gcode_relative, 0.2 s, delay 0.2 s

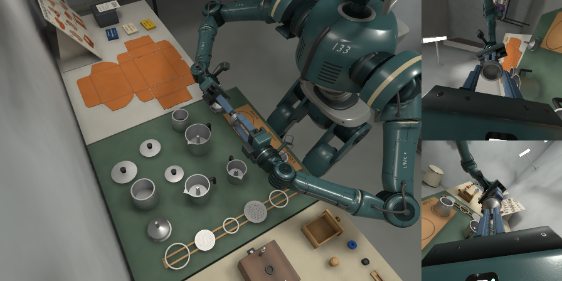R 402 -41 993, 1 100 0, 57 -1 82, 7. L 403 20 993, 0 -100 0, 0 0 -100, 48. Base. Camera 750 447 1674, -28 -50 -82, -87 49 0

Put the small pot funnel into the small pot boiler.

T1 G91 G1 X0.0 Y0.0 Z0.0 A0.0 B0.0 C0.0 S0.2
T2 G91 G1 X0.0 Y0.0 Z-0.5 A0.0 B0.0 C0.0 S35.5
